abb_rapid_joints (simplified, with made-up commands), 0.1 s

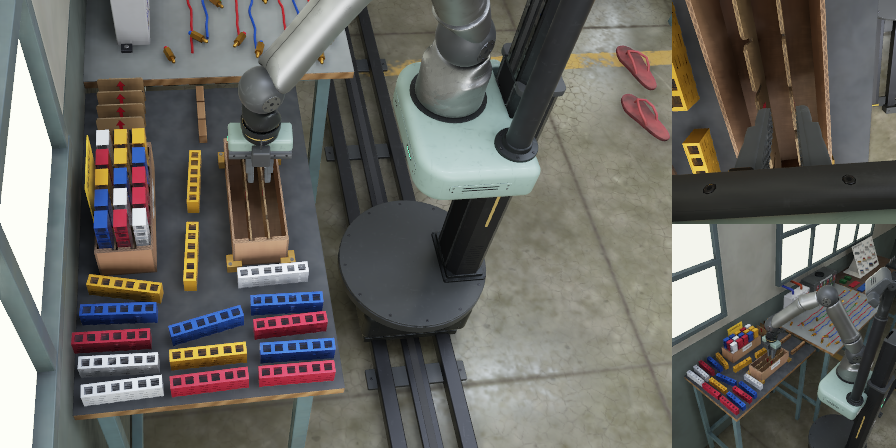R joints -35 25 -11 112 6 43 -66, 459 208 923, 1 0 -100, -100 6 -1, 20. Torso joints 508. Base. Camera 560 1130 2093, -16 -56 -81, -98 15 9
MoveAbsJ [-35.2,25.5,-10.6,112.3,6.4,42.5,-65.8], v10, fine, tool0;
g_MoveTo 19.8;
Set_torso [507.8];
Set_base [0.0,0.0,0.0];

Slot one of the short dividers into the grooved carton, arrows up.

MoveAbsJ [-33.2,26.6,-12.7,108.3,7.7,46.1,-61.8], v300, fine, tool0;
g_MoveTo 22.8;
Set_base [-0.1,-0.1,0.0];
